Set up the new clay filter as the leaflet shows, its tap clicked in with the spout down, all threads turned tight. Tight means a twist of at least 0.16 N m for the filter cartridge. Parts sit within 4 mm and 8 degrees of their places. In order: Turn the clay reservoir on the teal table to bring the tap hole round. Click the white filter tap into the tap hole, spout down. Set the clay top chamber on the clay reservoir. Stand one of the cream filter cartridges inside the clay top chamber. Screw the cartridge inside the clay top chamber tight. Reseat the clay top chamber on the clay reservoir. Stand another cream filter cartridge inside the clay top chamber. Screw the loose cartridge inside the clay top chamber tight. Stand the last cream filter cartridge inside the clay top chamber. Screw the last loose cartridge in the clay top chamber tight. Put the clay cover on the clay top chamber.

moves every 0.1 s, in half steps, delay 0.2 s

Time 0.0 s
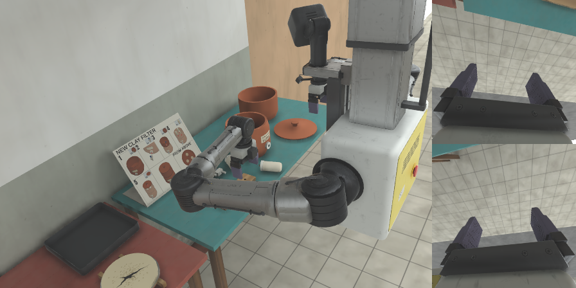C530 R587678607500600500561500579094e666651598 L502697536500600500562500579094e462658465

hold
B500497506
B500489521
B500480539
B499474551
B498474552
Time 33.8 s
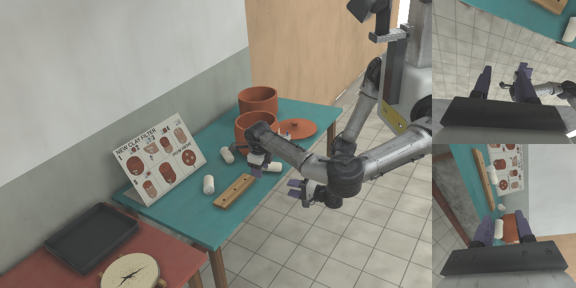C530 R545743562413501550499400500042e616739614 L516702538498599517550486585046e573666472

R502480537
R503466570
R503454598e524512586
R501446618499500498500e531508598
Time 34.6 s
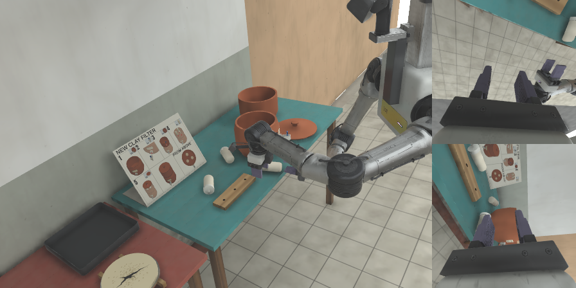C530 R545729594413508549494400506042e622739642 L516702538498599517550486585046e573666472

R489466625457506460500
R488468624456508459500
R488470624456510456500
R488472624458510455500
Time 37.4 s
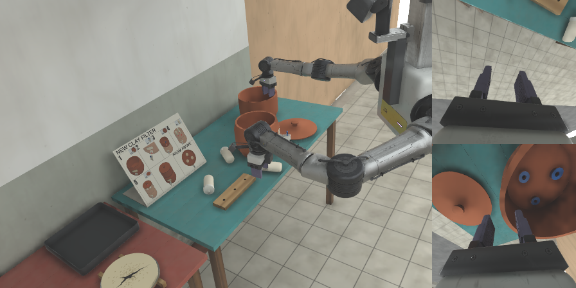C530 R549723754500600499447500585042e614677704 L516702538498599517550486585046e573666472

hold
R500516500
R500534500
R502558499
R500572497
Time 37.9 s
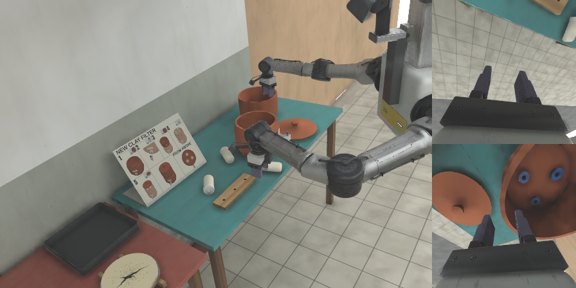C530 R549724754500600500447500585042e614677704 L516702538498599517550486585046e573666472

R500576497
R502568499500500500460
R500548500500500500460
R498528501500500500460
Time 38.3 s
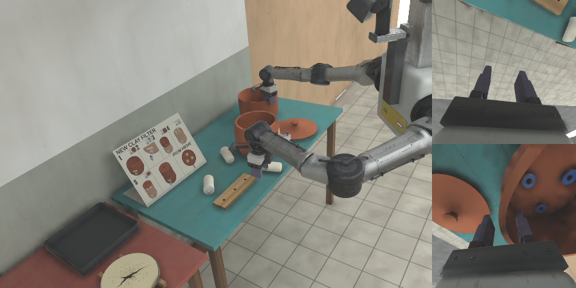C530 R549739753500600500447500585042e610683700 L516702538498599517550486585046e573666472

R498510501
hold
R500500500501500502465
hold
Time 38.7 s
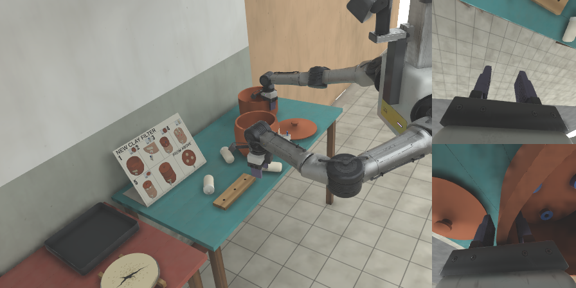C530 R549744753500600499447501585035e608683698 L516702538498599517550486585046e573666472

hold
hold
hold
hold
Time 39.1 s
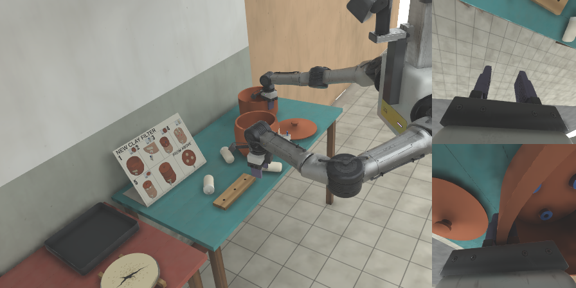C530 R549744753500600500446500584010e609684699 L516702538498599517550486585046e573666472

R503494495497502497500
R508486488493506495500
R518472478488510492500
R527458470480516488500
R533452468476520486500
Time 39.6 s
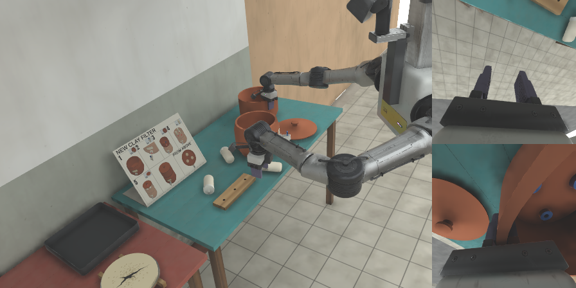C530 R549744753500600499447501585010e610684699 L515702538498599517550486585046e573666472

R534448469475520485500
R533450471475520485500
R533450473475522485500
R535452479473522486500
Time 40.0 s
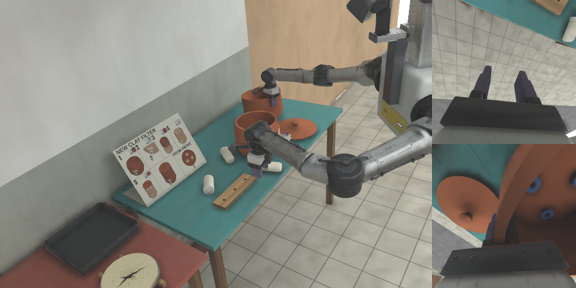C530 R555736746506598483458518589010e617683704 L515702538498599517550486585046e573666472

R537454482473524486500
R539456484473524486500
R543458486473524486500
R544460490471524487500e527478517
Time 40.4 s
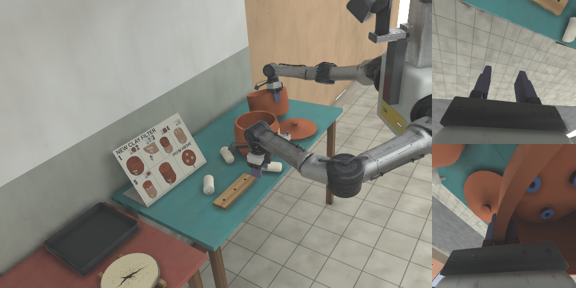C530 R560729741509595469468532589010e620682706 L515702538498599517550486585046e573666472

R543458493471522487500e525472518
R542454494476522486500e526468520
R533444493480518488500e524468517
R518430493489510493500e527460517
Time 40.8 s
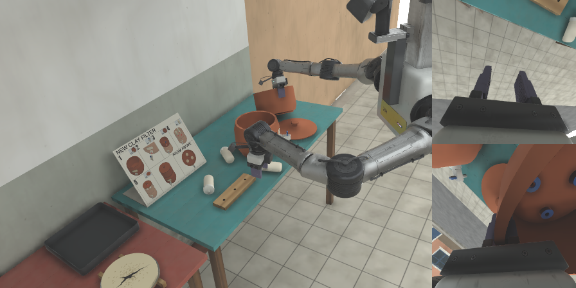C530 R567722739507588452479548585010e626679709 L515702538498599517550486585046e573667472

R498416491500500497500e518456516
R476406483511490504500e517454514
R463392474513482510500e510450512
R461398459511480507500e499448508
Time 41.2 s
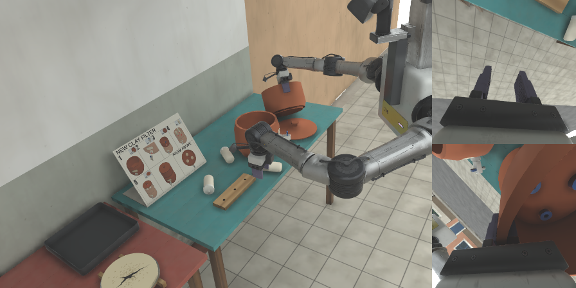C530 R572713735511579439491562578010e630674711 L516702537498599517550486585046e573667472

R464412452509480505500e494448505
R465428451509480505500e488448504
R465430457509480505500e484448500
R463432461511480507500e483450498
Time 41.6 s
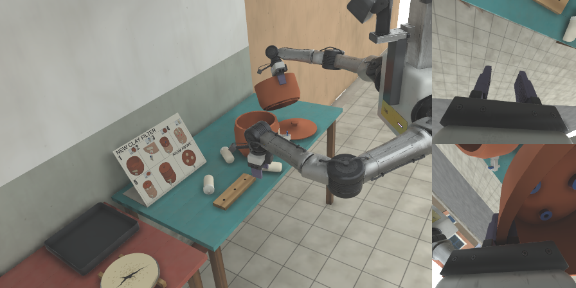C530 R565697725517580442479560577010e629665713 L516702538498599517550486585046e573666472

R460432460511480507500e481452495
R456434456511478507500e468448490
R452432451511476507500e466446487 Le499498498
R449430447511474507500e455436477
